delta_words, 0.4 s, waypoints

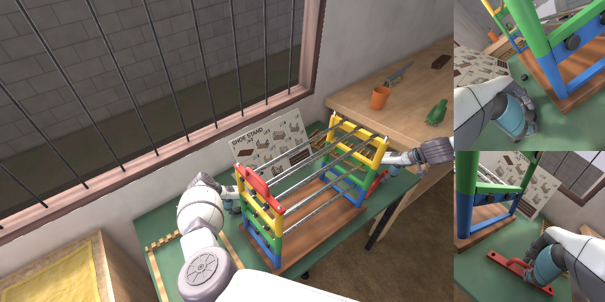R 560 863 682, -3 100 2, -65 -4 76, 10, tips 21 42 154, 34 73 155, 9 72 155. L -72 896 594, 0 100 0, -89 0 -45, 25, tips 21 -35 154, 34 -81 155, 9 -81 155. Base. Camera 918, -9 67 74, 99 13 0

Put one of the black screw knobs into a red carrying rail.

R right 0 close 10t501513496i499496498m499495498 L down 1 tipaway 0 close 17t502487496i499505499m500506497 B500500500
